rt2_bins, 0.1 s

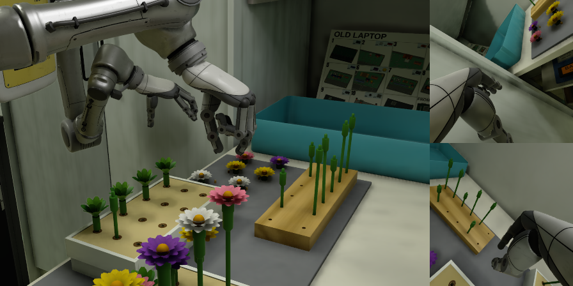R 640 -270 183, -1 1 -100, 100 -7 -1, 9, tips 16 33 134, 17 69 136, 7 47 80, -11 43 71. L 396 206 72, 11 37 -92, -95 -24 -21, 104, tips 9 10 133, 25 -112 135, 6 -113 135, -11 -113 131. Base. Camera 769 -1013 459, -19 92 -34, 98 20 -1

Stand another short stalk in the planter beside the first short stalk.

0 141 139 124 127 128 120 232 128 128 128 128 128 128 128 128 128 128 128 128 128 128 128 128 128 128 0 128 128 128 128 128 128 128 128 128 128 128 128 128 128 128
